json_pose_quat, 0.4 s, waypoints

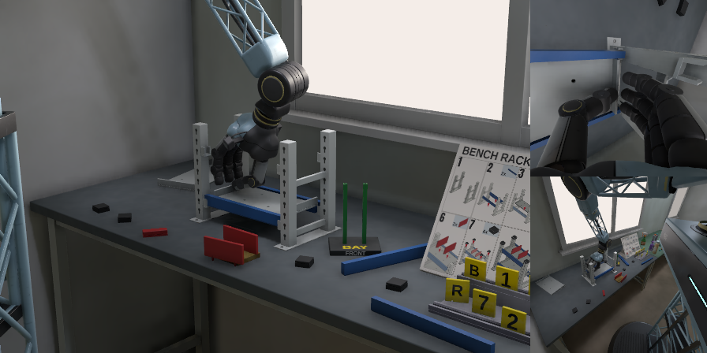R 564 -375 88, 31 45 -84, 46 70 55, 4, tips 0 -13 174, 30 15 178, 0 14 178, -30 14 178. Camera -1200 -755 604, 95 17 -27, 17 -99 -1
{"arm": {"position": [0.564, -0.375, 0.088], "rotation": [0.084, 0.279, 0.917, 0.273], "gripper": 0.004, "thumb": [0.000, -0.013, 0.174], "index": [0.030, 0.015, 0.178], "middle": [0.000, 0.014, 0.178], "ring": [-0.030, 0.014, 0.178]}}

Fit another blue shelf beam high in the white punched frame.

{"arm": {"position": [0.564, -0.376, 0.091], "rotation": [0.112, 0.269, 0.882, 0.370], "gripper": 0.011, "thumb": [0.000, -0.017, 0.175], "index": [0.030, 0.016, 0.178], "middle": [0.000, 0.016, 0.178], "ring": [-0.030, 0.016, 0.178]}}
